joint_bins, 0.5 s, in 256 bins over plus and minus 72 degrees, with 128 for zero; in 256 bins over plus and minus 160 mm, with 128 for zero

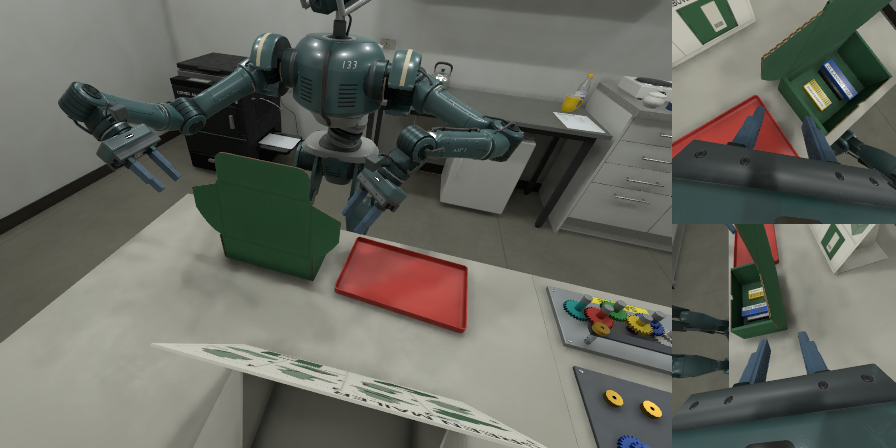R joints 63 29 -23 60 85 -106 -69, 578 -224 1008, 0 71 -71, 100 0 0, 40. L joints 64 61 -62 111 83 -64 -1, 500 194 958, 37 -46 -81, -74 -67 3, 53. Torso joints 369. Base. Camera 1040 290 1387, -75 -19 -63, -29 95 6

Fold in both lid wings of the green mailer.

128 128 128 128 128 128 128 93 134 118 133 91 165 113 62 123 127 128 128 128
